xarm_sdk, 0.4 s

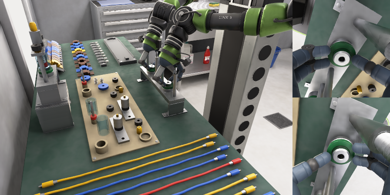R 272 -90 82, 0 0 -100, -91 -41 -1, 32, tips 0 -25 129, 12 25 131, -12 25 131. L 273 72 82, 1 -1 -100, 94 33 1, 32, tips 0 25 129, 12 -25 131, -12 -25 131. Base. Camera 605 718 478, -30 -79 -53, -93 36 -2
right.set_servo_cartesian([272.1, -89.7, 82.3, -179.7, 0.1, -65.7])
right.set_gripper_position(218)
right.move_thumb(0.0, -24.7, 129.1)
right.move_index(11.5, 24.7, 130.6)
right.move_middle(-11.5, 24.9, 131.1)
left.set_servo_cartesian([273.0, 72.2, 81.8, 179.5, 0.5, 109.5])
left.set_gripper_position(219)
left.move_thumb(0.0, 24.9, 128.6)
left.move_index(11.5, -24.6, 130.8)
left.move_middle(-11.5, -24.8, 130.6)
base.move(0.0, 0.0, 0.0)

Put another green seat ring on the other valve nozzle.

right.set_servo_cartesian([270.8, -90.3, 80.4, -180.0, 0.1, -65.7])
right.set_gripper_position(117)
right.move_thumb(0.0, -20.0, 127.6)
right.move_index(11.5, 20.5, 129.0)
right.move_middle(-11.5, 21.1, 129.9)
left.set_servo_cartesian([272.0, 72.5, 80.0, 179.9, 0.4, 109.5])
left.set_gripper_position(632)
left.move_thumb(0.0, 63.8, 147.1)
left.move_index(11.5, -62.7, 148.4)
left.move_middle(-11.5, -62.8, 148.2)
base.move(-0.1, -0.1, 0.0)
